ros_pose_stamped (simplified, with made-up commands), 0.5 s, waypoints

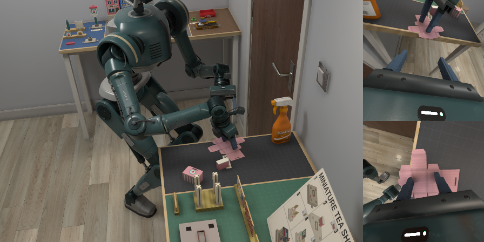R 523 -195 15, 14 25 -96, 87 -49 0, 54. L 434 -43 38, 40 -77 -50, -88 -47 0, 80. Base. Camera 1005 -1358 1060, -41 69 -59, 88 47 -6
right_pose: {position: {x: 0.5232, y: -0.1949, z: 0.0150}, orientation: {x: -0.853, y: -0.500, z: -0.127, w: 0.074}}
right_gripper: {position: 0.0539}
left_pose: {position: {x: 0.4344, y: -0.0430, z: 0.0379}, orientation: {x: 0.742, y: -0.446, z: 0.428, w: 0.260}}
left_gripper: {position: 0.0800}
base: {forward: 0.0000, left: 0.0000, turn_left: 0.000}

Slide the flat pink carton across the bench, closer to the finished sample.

right_pose: {position: {x: 0.5258, y: -0.1798, z: 0.0089}, orientation: {x: -0.757, y: -0.636, z: -0.111, w: 0.099}}
right_gripper: {position: 0.0541}
left_pose: {position: {x: 0.4349, y: -0.0429, z: 0.0378}, orientation: {x: 0.742, y: -0.446, z: 0.428, w: 0.260}}
